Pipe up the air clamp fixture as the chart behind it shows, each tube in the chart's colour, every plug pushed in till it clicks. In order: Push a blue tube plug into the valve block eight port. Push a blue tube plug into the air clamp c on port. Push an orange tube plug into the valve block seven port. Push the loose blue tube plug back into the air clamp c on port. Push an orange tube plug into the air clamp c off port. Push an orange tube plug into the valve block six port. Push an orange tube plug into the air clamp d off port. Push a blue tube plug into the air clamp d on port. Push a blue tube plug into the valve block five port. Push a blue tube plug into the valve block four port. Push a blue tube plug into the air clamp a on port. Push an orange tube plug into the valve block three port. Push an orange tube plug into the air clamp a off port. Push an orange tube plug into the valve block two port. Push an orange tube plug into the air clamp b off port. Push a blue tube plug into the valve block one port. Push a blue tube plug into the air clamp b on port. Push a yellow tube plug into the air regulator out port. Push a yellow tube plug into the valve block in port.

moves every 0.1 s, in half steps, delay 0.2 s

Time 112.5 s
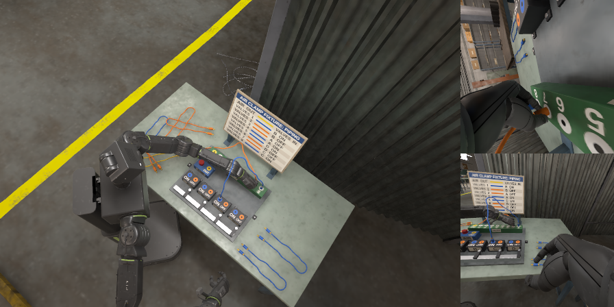C564 R519841268473582551589500546014t512520605i513558605m505536563r491534556l482533550e438819227 L574896395567565536463488592002t515470605i514447606m506462552r492464546l482464543e469857429

L472472488t500502500i500498500
L460448481t499509499i500494499m500501504r500502502l500501503
L446412473499498502500i500497499m500501503r500502505
L443378471497494505500t499506500m500502506r500501504l501502505
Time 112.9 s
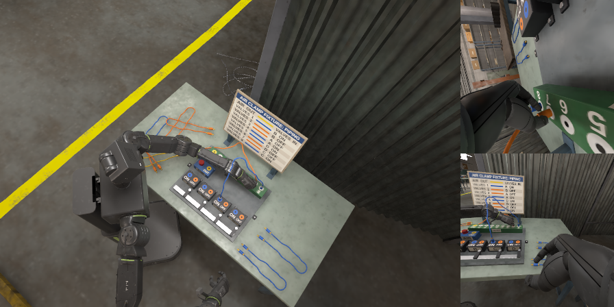C564 R519841268473582551589500546014t512520605i513558605m505536563r491534556l482533550e438819227 L572894394567565536463487592005t515471605i513445606m506462552r492464546l482464543e468858430

L453352477492486514500t499502500m500501506r500499504l500501502
L469338486488478521500m500500505r500500504l501502503
L484332492482470526500t499500500r500501504e563412491
L489330498479466532500m500500502e569376502
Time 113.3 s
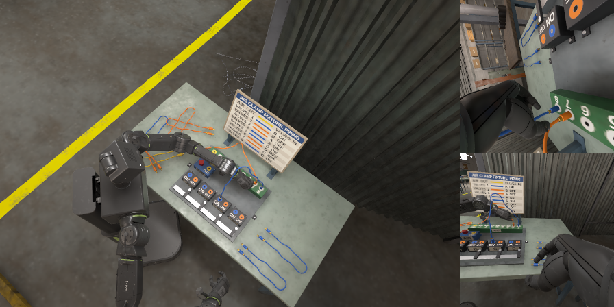C564 R519841268473582551589500546014t512520605i513558605m505536563r491534556l482533550e438819227 L564877389564568537461488591014t514479604i513442605m506464559r492465551l482466547e467856434

L489330507474462536500l500500501e566344514
L473340530470458538500e543336537
L446346559463454538500l499499501e509338571
L481508500500500504500t500501500
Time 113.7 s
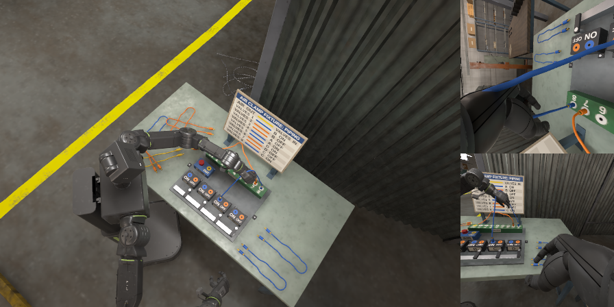C564 R519841268473582551589500546014t512520605i513558605m505536563r491534556l482533550e438819227 L562854388548579538449490585014t513479604i513442605m506464562r492466555l483468549e477840435

hold
hold
hold
hold
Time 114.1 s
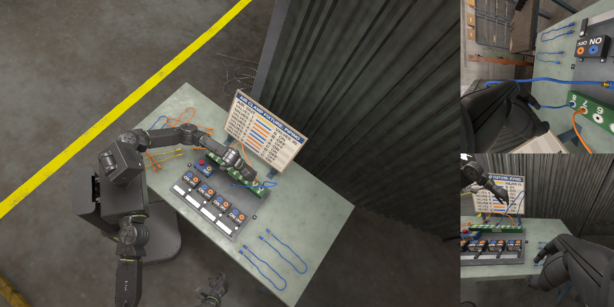C564 R519841268474582551589500546014t512520605i513558605m505536563r491534556l482533550e438819227 L560848389542582539444490582014t513480604i513442605m506464562r492466555l482467550e477837436

hold
hold
hold
hold
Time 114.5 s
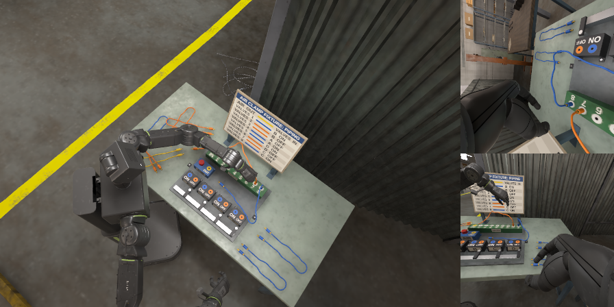C564 R520841268473582551589500546014t512520605i513558605m505536563r491534556l482533550e438819227 L561851389541583539444489582015t513480604i513442605m506464562r492466555l482467550e477837436

R499500502
Lt500499500
R499502521500498500500 L484496516497496505500t500497500i500503500e496490519
R503506549502496501500 L464492537491488511500t500500501i500500501e487476546
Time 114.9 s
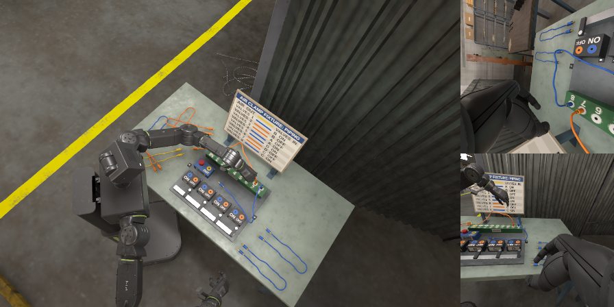C564 R519841268473582551589500546014t512520605i513558605m505536563r491534556l482533550e438819227 L560851389541582539444489582015t513480604i513442605m506464562r492466555l482467550e477837436

R509514590503494502500 L437488567483478518500t500500501i500500501e469460584
R517522627503490502500 L410482595473468526500t500501500i500499500e445444616
R521530652505488503500 L391478616467462532500e423428633
R521538664506488501500 L380476626463460534500e403418635
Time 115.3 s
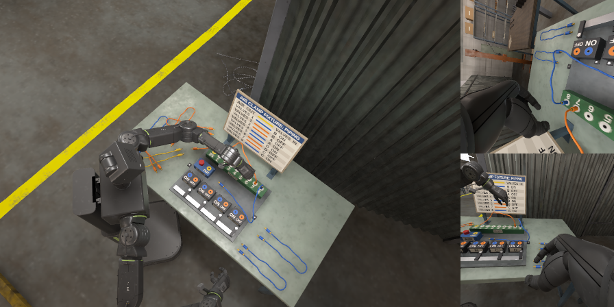C564 R520843274472581551588500548014t512520605i513558605m505536563r491534556l482533550e440818227 L556850393535586538440489580014t513479605i513442606m506464562r492466555l482467550e475834442

R521546664508488502500 L375474628462458533500e385416627
R520552661508488502500 L373474627458458531500e366418615
R519558658507488504500 L373474627456458530500e352436600
R519562658505488503500 L372474628453458528500e345462580
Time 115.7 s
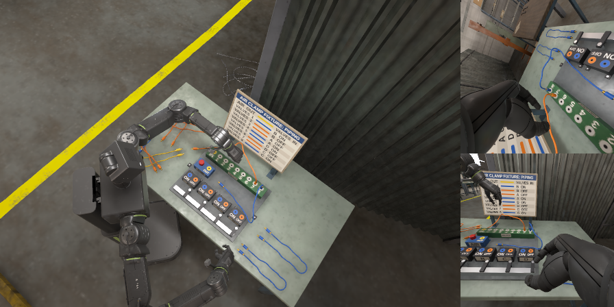C564 R524848300466579551584501554014t512520605i513558605m505536563r491534556l482533550e454813229 L537847412513596526426492567014t513480605i513442606m506464562r492466555l482467550e461822464

R520564661505488503500 L374474629452458525500e335478565
R521564659506488501500 L374476629453458521500
R521564659506488501500 L372476628452460518500
R521564659506488501500 L370476627451460515500
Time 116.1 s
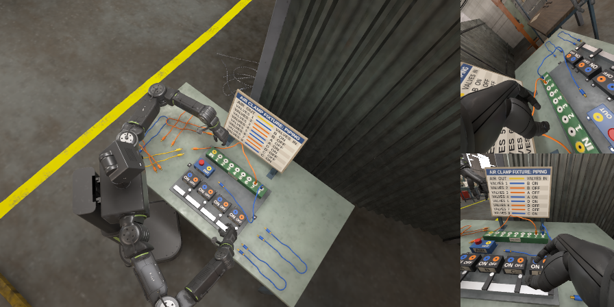C564 R528858326460577550579501561014t512520605i513558605m505536563r491534556l482533550e475809239 L517843432495600502413495549014t513480605i513442606m506464562r492466555l482467550e435814479

R520568657507488504500 L370476627451460512500
R521572655507488504500e590554631 L370478627452460511500
R519584647507488504500 L381486617454464507500
R518598637505488503500 L393496604457468505500
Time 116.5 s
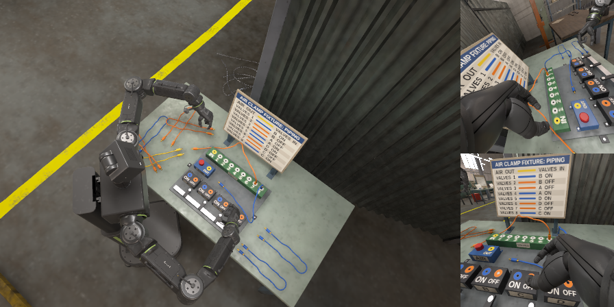C564 R531868349455575549575501567014t512520605i513558605m505536563r491534556l482533550e495812257 L498840450490597477405498531014t513480605i513442606m506464562r492466555l482467550e406811483

R515608611506490501500 L417512581466474503500
R511608583506492501500 L440522557474480501500
R507596555506494501500 L462522533484486500500
R505578535503496502500
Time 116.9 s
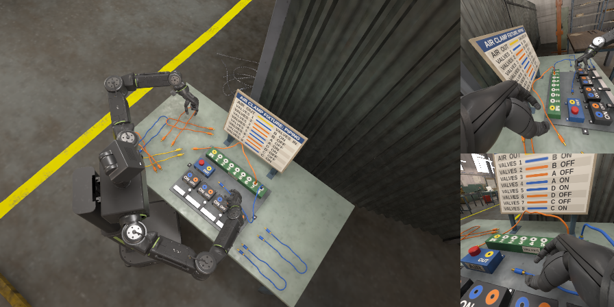C564 R535884375448571547568501573014t512520605i513558605m505536563r491534556l482533550e505826278 L478838470494586449401499510014t513480605i513442606m506464562r492466555l482467550e386807479

R502552520 L491506504497498501500
R500528507 L496500500
hold
hold
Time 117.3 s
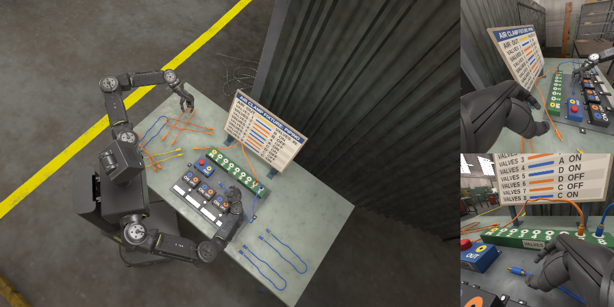C564 R536898383445569547566501576014t512520605i513558605m505536563r491534556l482533550e504839289 L474841474498582443400500504014t513480605i513442606m506464562r492466555l482467550e381807477

hold
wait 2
L500498496
R499498497 L500498493
hold
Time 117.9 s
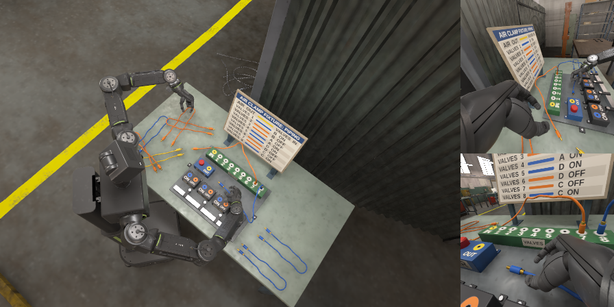C564 R536899383446569547566500575014t512520605i513558605m505536563r491534556l482533550e504840290 L474841474497582443400500505014t513480605i513442606m506464562r492466555l482467550e382807477

hold
hold
hold
R492502505
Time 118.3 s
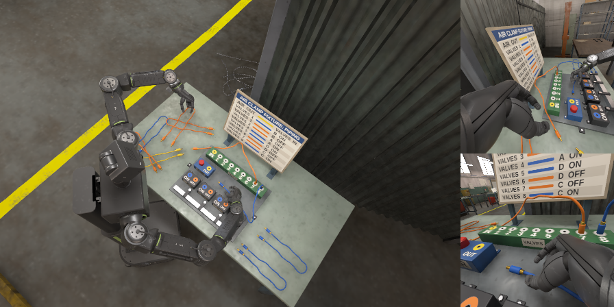C564 R536899383446569547566500575014t512520605i513558605m505536563r491534556l482533550e504840290 L474841474497582443400500505014t513480605i513442606m506464562r492466555l482467550e382807477

R485504514
R474510528
R467516539
R466524541501502498500
R468530537
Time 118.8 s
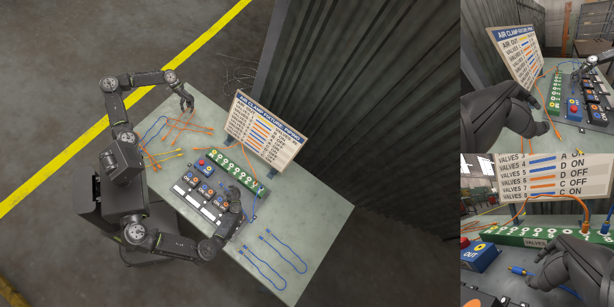C564 R535900385446569547566500575014t512520605i513558605m505536563r491534556l482533550e504841291 L474841474497582443400500505014t513480605i513442606m506464562r492466555l482467550e382807477

R477534523
R487532511
R493522503
hold
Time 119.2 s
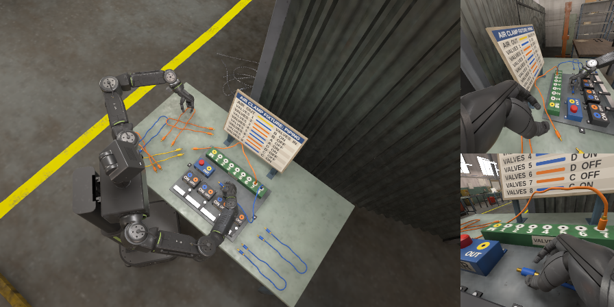C564 R530905392446570548566500575014t512520605i513558605m505536563r491534556l482533550e503844295 L474841474497582443400500505014t513480605i513442606m506464562r492466555l482467550e382807477

hold
hold
R498500496
hold
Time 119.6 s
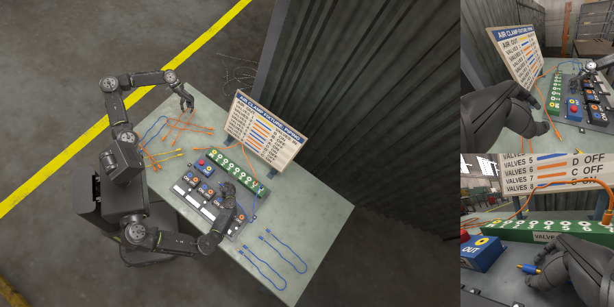C564 R529908392446570548567500575014t512520605i513558605m505536563r491534556l482533550e502846297 L474841474497582443400500505014t513480605i513442606m506464562r492466555l482467550e382807477

R498502496
R498504499
R498506499t500506500i500495500
hold
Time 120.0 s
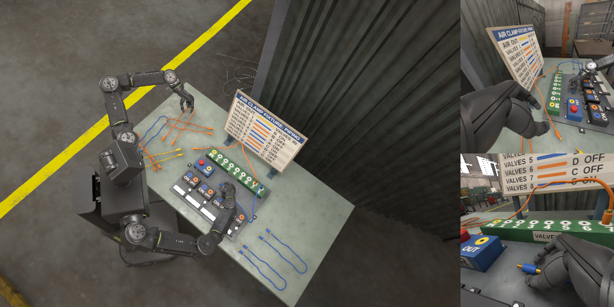C564 R529908392447570548567500575014t512520605i513558605m505536563r491534556l482533550e502846297 L474841474497582443400500505014t513480605i513442606m506464562r492466555l482467550e382807477

Ri500495500
Rt499505500i500495500
Rt499505500i500495500
Rt499506500i501494500
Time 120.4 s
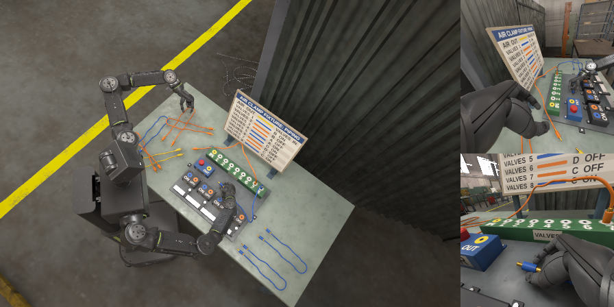C564 R529909392446570548566500575007t514525605i513554605m505536563r491534556l482533550e502847297 L474841474497582443400500505014t513480605i513442606m506464562r492466555l482467550e382807477

Rt499506498i501494498
Rt500518494i503482494m500500498r500500498l500500498
Rt502528487i505473487m500500497l501500498
Rt503531485i506471485r500500497
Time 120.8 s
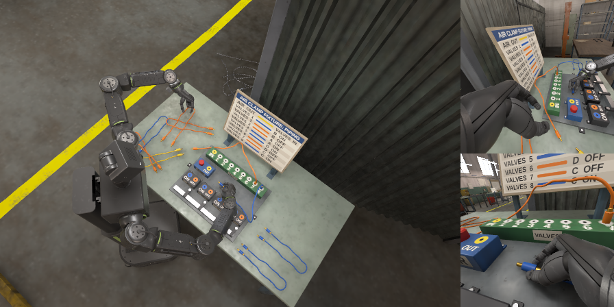C564 R529909392447570548567500575003t514527606i513551606m505536563r491534556l482533550e502847297 L474841474497582443400500505014t513480605i513442606m506464562r492466555l482467550e382807477

Rm500500497l501500498
Rm500500497r500500498
R499498497t502530486r500500498l500500498
R499494497m500500497r500500498l500500498
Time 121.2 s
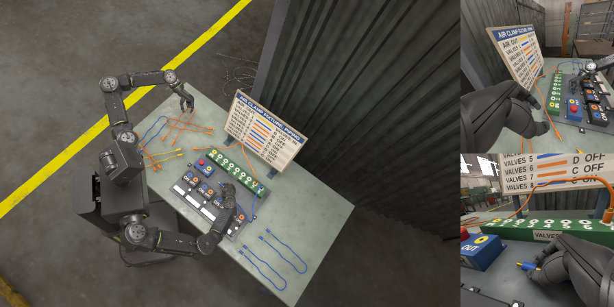C564 R529909392446570548566500575001t514529605i513549606m505536560r491534553l482533548e502847297 L474841474497582443400500505014t513480605i513442606m506464562r492466555l482467550e382807477

R499492497
Rt501523491i504478490m500500497r500500498l500501498
Rt501515495i503485495r500501498 L498498496
Rm500500498r500501498l500501498
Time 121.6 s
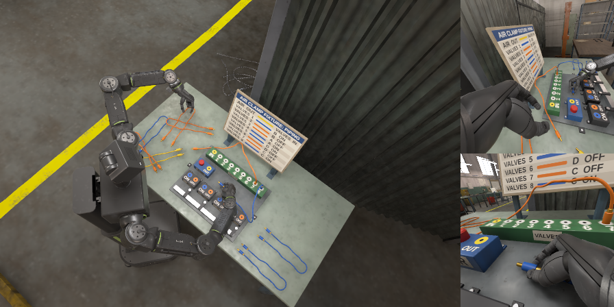C564 R529908392447570548567500575001t514529605i513550606m506536556r492533550l482533545e502847297 L474841474497582443400500505014t513480605i513442606m506464562r492466555l482467550e382807477

Rm500501498
Rt501516495r500501499l500501499
hold
hold
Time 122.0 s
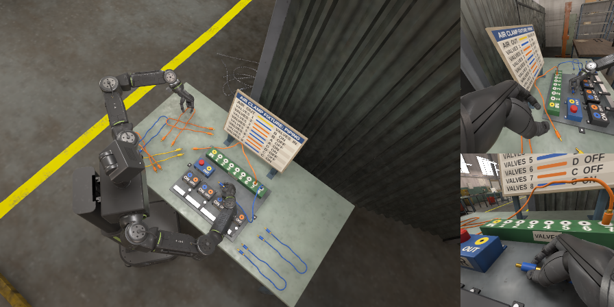C564 R529908392447570548567500575003t513528605i515550606m506537553r492534548l482534543e502846297 L474841474497582443400500505014t513480605i513442606m506464562r492466555l482467550e382807477

hold
Rt501517494i501484494r500501499
hold
R497484498498500499500t502521492i502480491
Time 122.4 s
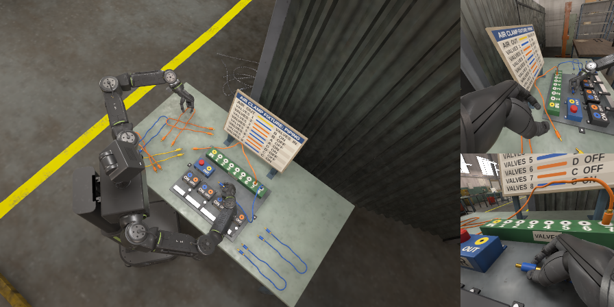C564 R529908392447570548567500575003t513528605i515550606m506537553r492535548l482535543e502846297 L474841474497582443400500505014t513480605i513442606m506464562r492466555l482467550e382807477

R498460496496496495500t502522492i503479491
R496424495491490488500t502522491
R495386492483480478500t503526489i504475488e541374490
R492358490477472468500t504530486i506472485
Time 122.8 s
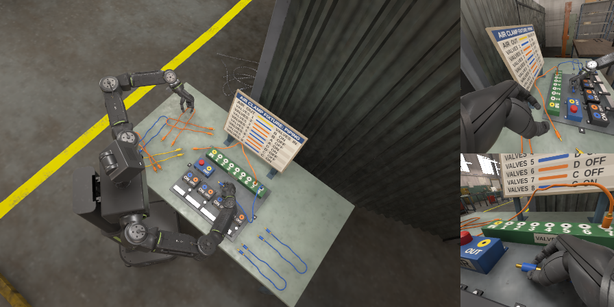C564 R529904392447571546566500575002t512528605i514549606m506537553r492536547l482535543e503844296 L474841474497582443400500505014t513480605i513442606m506464562r492466555l482467550e382807477

R489344487473466460500t505533483i507469482
R488340486472464457500t505537480i507466479e514322504
R488338486473464456500t506539477i508463476
R486340485476464455500t507540475i509462473
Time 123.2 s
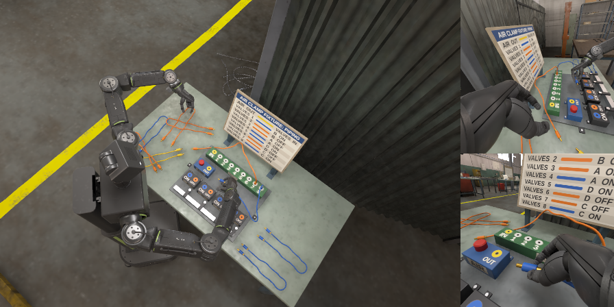C564 R528883391456585529554499584002t512529605i513549606m506537553r492536547l482535543e509822294 L474841474497582443400500505014t513480605i513442606m506464562r492466555l482467550e382806477

R485342482478464452500e477366500
R482354475480464451500t507539476e469380489
R478374463483464450500e465398477
R469406447486462450500e460416458
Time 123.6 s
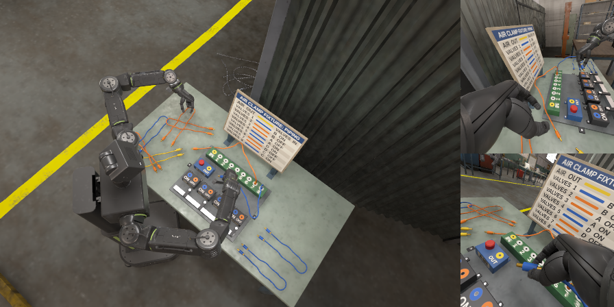C564 R527857388476597510535499594001t512530604i513550606m506537553r492536547l482535543e508796294 L474841474497582443400500505014t513480605i513442606m506464562r492466555l482467550e382806477

R460440427489462449500
R453476407491464448500
R447512389494464448500
R443544382496462449500e461510390
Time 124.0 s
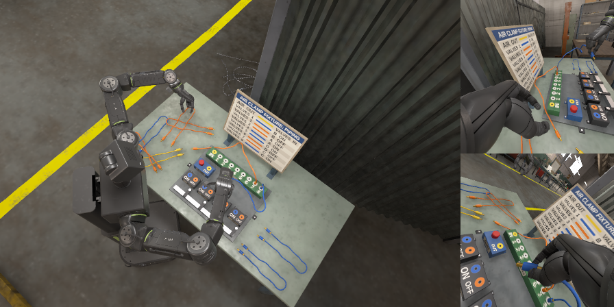C564 R523843379504600501515499599001t512530604i513550606m506537553r492536547l482535543e502780288 L474841474497582442400500505014t513480605i513442606m506464562r492466555l482467550e382807477

R442570386499462448500e473562381
R449592402503462448500e482602386
R458612421506464448500e487630401
R468628444509464450500
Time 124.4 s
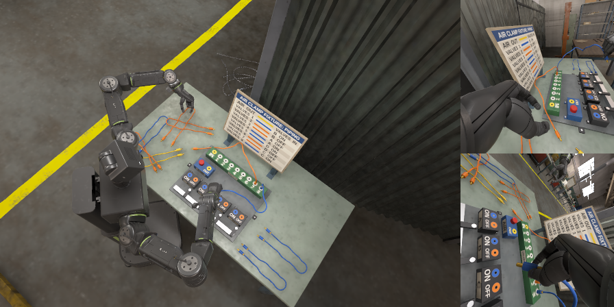C564 R515850360534594503494499600001t512530604i513550606m506537553r492536547l482535543e495779270 L474841474497582443400500505014t513480605i513442606m506464562r492466555l482467550e382806477

R478640466511464451500t505532483i507465479m500501500
R497640493512466453500t504524489i506472486m500501499r499501499l500501499
R519630527512472461500t504523490i505473487l500500499
R539602556509480470500t504527488i506470485
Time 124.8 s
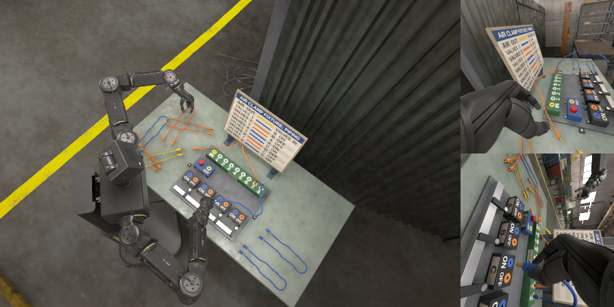C564 R512871352557581517474499596001t512530604i513550606m506538552r492536547l482535543e493803255 L474841474497582443400500505014t513480605i513442606m506464562r492466555l482467550e382806477

R551566575506488483500t504532485i507467482m500500501
R551536575t505535481i508465479l500500501
R543516565t506539477i509463475
R531506546t506540475i509462473r500500501
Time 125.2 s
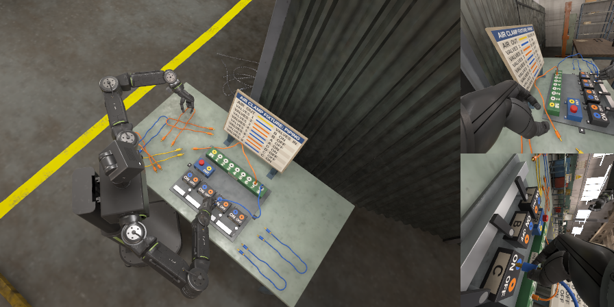C564 R519887361566570527463500593002t512529605i513549606m506538552r491537546l481535542e496822260 L474841474497582443400500505014t513480605i513442606m506464562r492466555l482467550e382806477

hold
Rt506539476l501500500
Rt505532483i507465479r500500499
R500498500501500498500t504524489i506472486m500500499l500500499
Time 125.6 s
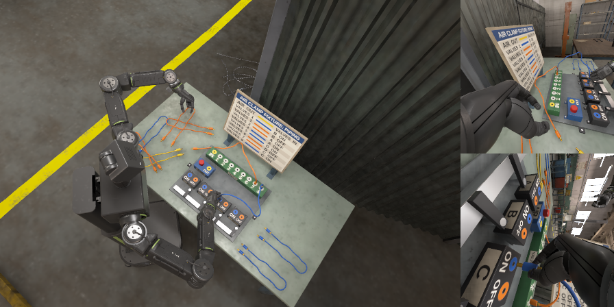C564 R523889369566570527462499593001t512530604i513550606m506538553r491537547l481535543e501824269 L474841474497582443400500505014t513480605i513442606m506464562r492466555l482467550e382806477

Rt503519493i504477490
hold
R499498497l501500500
hold
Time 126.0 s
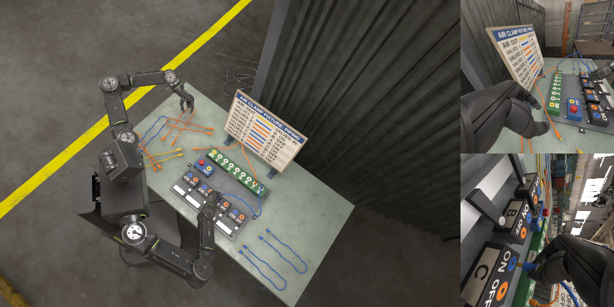C564 R524888369567569528462499593003t512529605i513550606m506538552r491536546l481535542e501825269 L474841474497582443400500505014t513480605i513442606m506464562r492466555l482467550e382806477

Rt503522492i504479491m500500501
hold
hold
hold
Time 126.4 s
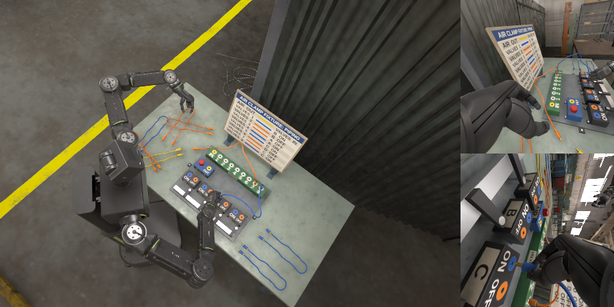C564 R524888369567569528462499593003t513528605i513549606m506538552r491536546l482535542e501825269 L474841474497582443400500505014t513480605i513442606m506464562r492466555l482467550e382806477

hold
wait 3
R501506498
R503512499t501522491r500500501l500500501
R501512498
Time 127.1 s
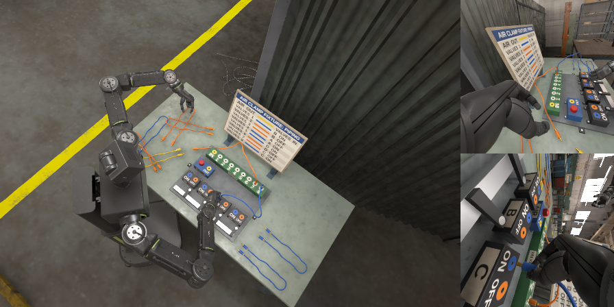C564 R524888369567569528462499593003t513528605i513549606m506538553r491536546l482535542e501825269 L474841474497582443400500505014t513480605i513442606m506464562r492466555l482467550e382806477

R499510497
R499508497
R498506499
R498506499
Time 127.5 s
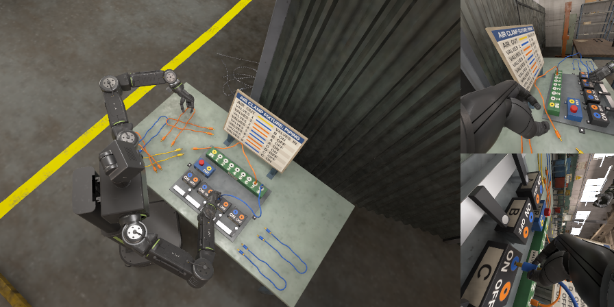C564 R524890369567569528462499593003t512528605i513550606m506538553r491536547l481535543e501826269 L474841474497582443400500505014t513480605i513442606m506464562r492466555l482467550e382806477

R498506499
R499506497
hold
hold
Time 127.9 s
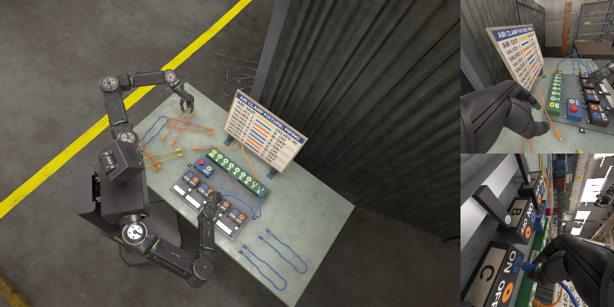C564 R524891369567569528462499593003t512529605i513550606m506538553r491536547l481535543e501827269 L474841474497582443400500505014t513480605i513442606m506464562r492466555l482467550e382806477

Rt503524491i505476489
Rt503527488i505473486
Rt504531485i507469483
R497500498502500497500t505536480i508465478
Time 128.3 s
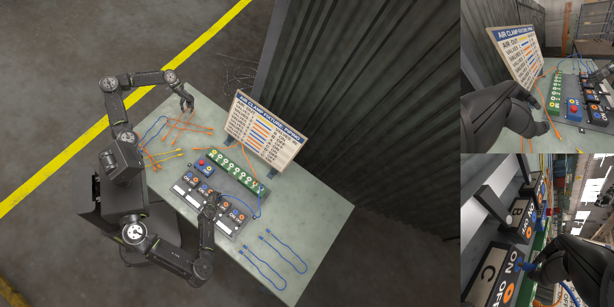C564 R524892369567569528462499593003t512529605i513550606m506538553r491536547l481535543e501827269 L474841474497582443400500505014t513480605i513442606m506464562r492466555l482467550e382806477

R494502494507500488500t506539478i509462475
R492506493508500486500t506540476i509461473
R495512492
R497516493503500495500
